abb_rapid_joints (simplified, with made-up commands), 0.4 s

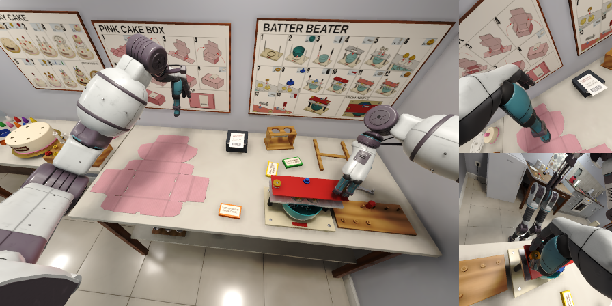R joints 74 64 -81 98 113 -94 -110, 504 -361 191, 0 -1 -100, -80 60 -1, 17, tips 19 39 152, 35 76 154, 8 76 153. L joints 53 39 -26 103 39 -92 28, 743 286 348, 0 0 -100, -100 0 0, 119, tips 21 13 152, 30 -130 154, 6 -130 154. Torso joints 568. Base. Camera 107 8 748, 68 8 -73, 12 -99 0
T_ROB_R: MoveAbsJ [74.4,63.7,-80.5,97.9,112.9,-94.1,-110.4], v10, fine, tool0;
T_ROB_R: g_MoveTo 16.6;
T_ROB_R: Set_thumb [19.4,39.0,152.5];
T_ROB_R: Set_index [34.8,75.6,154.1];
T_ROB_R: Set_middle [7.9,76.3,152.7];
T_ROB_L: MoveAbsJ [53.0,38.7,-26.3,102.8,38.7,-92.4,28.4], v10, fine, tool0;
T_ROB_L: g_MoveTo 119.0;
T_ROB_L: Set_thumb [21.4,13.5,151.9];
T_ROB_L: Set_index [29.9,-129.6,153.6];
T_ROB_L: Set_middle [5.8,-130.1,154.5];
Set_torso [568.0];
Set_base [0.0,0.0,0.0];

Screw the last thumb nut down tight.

T_ROB_R: MoveAbsJ [73.4,66.6,-80.3,98.8,115.9,-85.6,-100.8], v30, fine, tool0;
T_ROB_R: g_MoveTo 1.3;
T_ROB_R: Set_thumb [25.5,71.1,139.4];
T_ROB_R: Set_index [30.8,59.6,148.1];
T_ROB_R: Set_middle [7.6,63.9,147.1];
T_ROB_L: MoveAbsJ [52.7,38.7,-26.3,102.4,38.7,-92.2,28.3], v10, fine, tool0;
Set_torso [569.1];
Set_base [0.0,0.2,0.0];
